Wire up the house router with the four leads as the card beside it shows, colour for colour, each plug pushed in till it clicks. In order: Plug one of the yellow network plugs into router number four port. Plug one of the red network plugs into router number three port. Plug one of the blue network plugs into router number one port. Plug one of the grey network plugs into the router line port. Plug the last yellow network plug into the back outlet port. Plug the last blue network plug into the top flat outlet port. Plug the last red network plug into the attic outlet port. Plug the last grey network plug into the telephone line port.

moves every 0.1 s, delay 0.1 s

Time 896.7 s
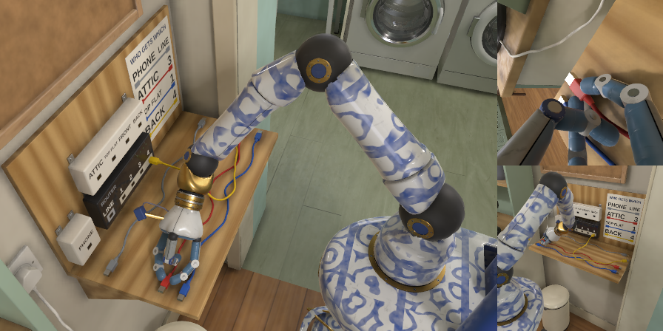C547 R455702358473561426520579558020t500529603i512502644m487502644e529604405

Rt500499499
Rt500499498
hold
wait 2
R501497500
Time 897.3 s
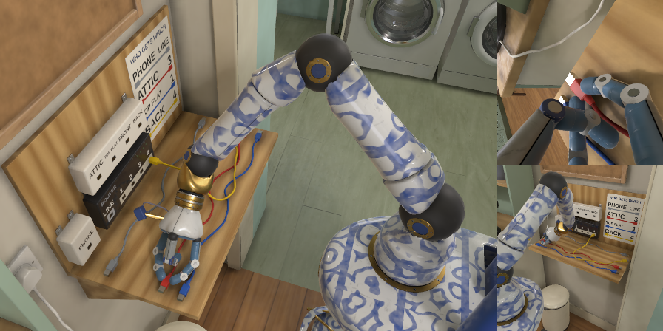C547 R455702358473561426520579558020t500528600i512502644m487503644e529604405

R501494501500501500500
R501488502500502500500
R501483503500503500500
R501478504500508499500
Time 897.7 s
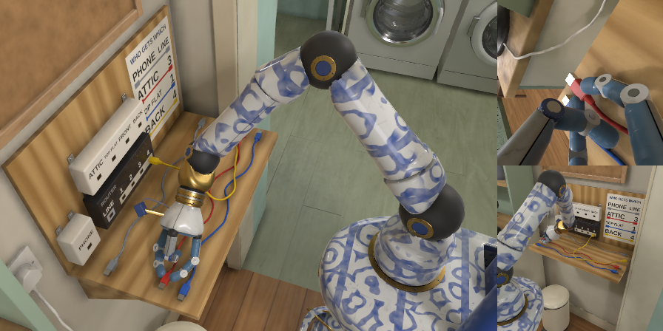C547 R455697359470562427522579558019t500528601i512502644m487503644e532601403

R501476503500514499500
R501475502501520499500
R501475503501524499500
R501476506501526499500
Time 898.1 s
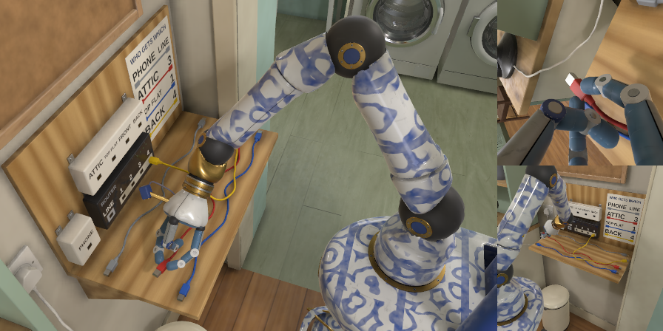C547 R455687361454563437537578551019t500528600i513502644m487503644e542590397

R500480510501526499500
R499485519501526499500
R497491528501526499500
R497495538500527500500
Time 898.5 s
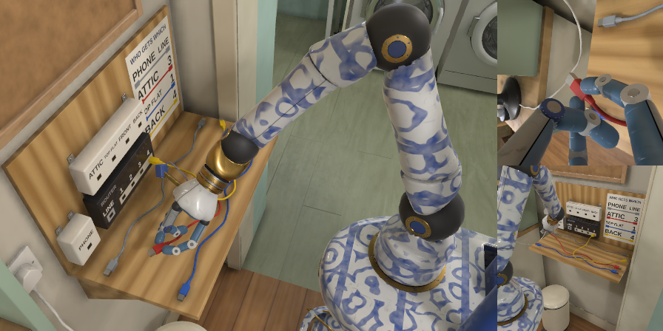C547 R454681369435564459554577534019t500528600i513502644m488503644e553583390

R496498542500528500500
R496499543501527500500
R495499542501526500500
R496500543500526500500
